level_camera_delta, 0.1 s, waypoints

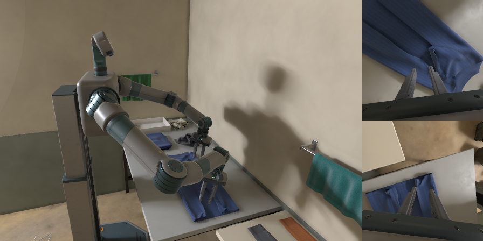R 137 792 965, -21 98 1, -98 -21 7, 37. L 124 787 1370, -12 99 7, -88 -14 45, 37. Base. Camera 900, 1 36 93, 100 -2 0

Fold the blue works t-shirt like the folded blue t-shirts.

R498499525500496500500 L500500500 B503497492
